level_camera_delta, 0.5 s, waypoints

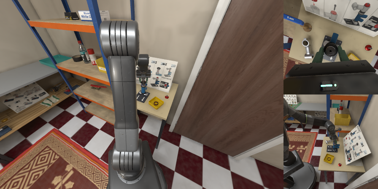R 13 466 688, 1 95 31, 100 0 -2, 45. Base. Camera 624, 0 67 74, 100 0 0

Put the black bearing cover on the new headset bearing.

R500522500500500500522 B500500500
